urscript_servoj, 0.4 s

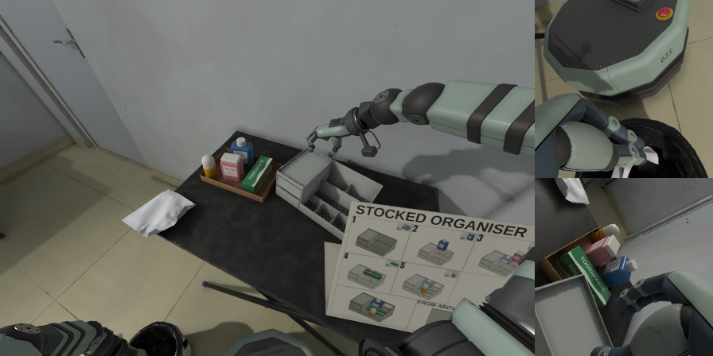R joints 155 44 19 100 15 -30 -80, 546 -260 965, 20 -3 -98, 59 80 10, 40, tips 12 13 105, 20 66 106, 6 65 105, -8 34 55. L joints 54 45 37 61 15 -27 -149, 213 418 405, -25 38 -89, 16 92 34, 0, tips 12 -33 106, 19 -41 105, 3 -41 107, -10 -38 102. Torso joints 596. Base. Head -12 46. Camera 132 -16 1329, 67 -14 -73, -20 -98 0
servoj([2.7055, 0.7678, 0.3339, 1.7411, 0.2633, -0.5197, -1.4009]) # right
rq_move(128) # right
set_thumb([0.012, 0.013, 0.105]) # right
set_index([0.020, 0.066, 0.106]) # right
set_middle([0.006, 0.065, 0.105]) # right
set_ring([-0.008, 0.034, 0.055]) # right
servoj([0.9438, 0.7923, 0.6401, 1.0584, 0.2689, -0.4694, -2.5998]) # left
rq_move(255) # left
set_thumb([0.012, -0.033, 0.106]) # left
set_index([0.019, -0.041, 0.105]) # left
set_middle([0.003, -0.041, 0.107]) # left
set_ring([-0.010, -0.038, 0.102]) # left
set_torso([0.596])
set_base([0.000, 0.000, 0.0000])
set_head([-0.2057, 0.8090])

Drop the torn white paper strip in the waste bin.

rq_move(127) # right
set_thumb([0.012, 0.012, 0.105]) # right
servoj([0.6187, 0.5313, 0.6825, 0.4632, 0.1569, -0.7018, -2.4833]) # left
set_thumb([0.013, -0.051, 0.100]) # left
set_index([0.017, -0.033, 0.102]) # left
set_middle([0.004, -0.035, 0.103]) # left
set_head([-0.2031, 0.8093])
